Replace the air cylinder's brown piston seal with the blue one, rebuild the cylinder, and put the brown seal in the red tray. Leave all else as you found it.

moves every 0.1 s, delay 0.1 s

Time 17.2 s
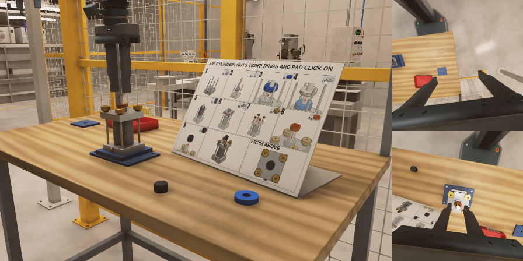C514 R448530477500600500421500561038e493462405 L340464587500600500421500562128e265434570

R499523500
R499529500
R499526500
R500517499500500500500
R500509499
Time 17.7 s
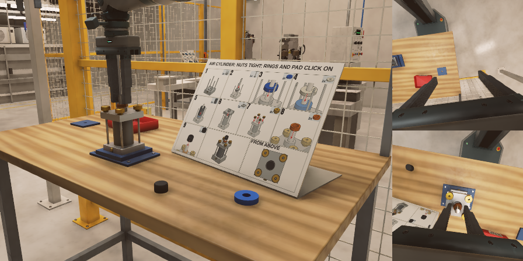C514 R448539478500600500421500561038e493467405 L340464587500600500421500562128e265434570

hold
hold
hold
R500499499500500500462
hold
hold
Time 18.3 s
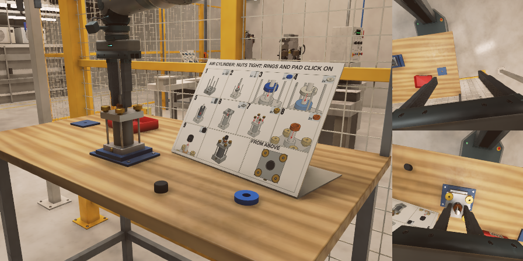C514 R448540478500600500421500561026e493468405 L340464587500600500421500562128e265434570

hold
R499495499
R499487499
R499476499
R500467499
R499469498
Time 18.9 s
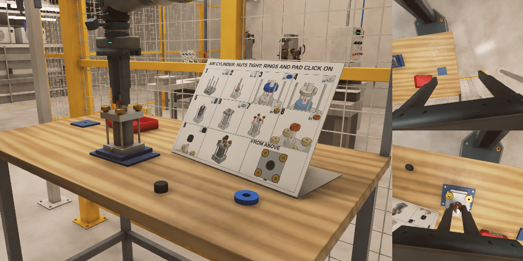C514 R448536478500600500421500561026e493465405 L340464587500600500421500562128e265434570

R500478499
hold
hold
R500498499
hold
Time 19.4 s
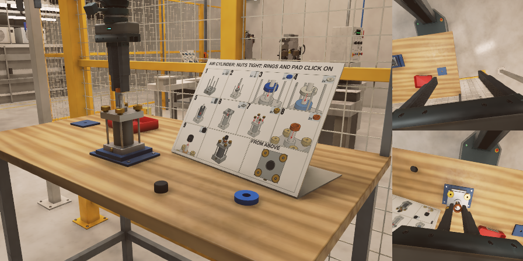C514 R448529478500600500421500561026e493462405 L340464587500600500421500562128e265434570

hold
R490495504500511500500
R478493510500521500500
R462496519500530500500e493502543
R450503526500533500500e489505556
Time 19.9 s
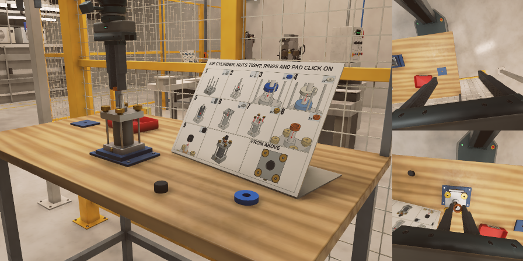C514 R443528480500600500432500573026e492462411 L340464587500600500421500562128e265434570

R443513530500534500500
R440523530501535500500
R442532529501535500500
R444538527501535501500
R447543526501535501500
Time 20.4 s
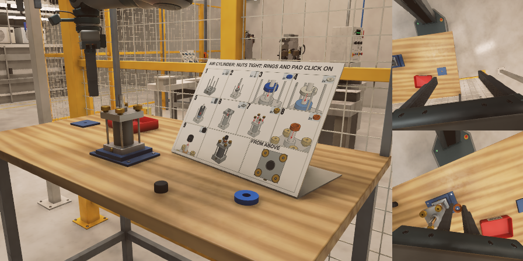C514 R419538493500600499477501597026e484470436 L340464587500600500421500562128e266434570

R450546524501535501500
R452549523501535500500
R455551522501535500500
R457554521501535500500
R461556519501535500500
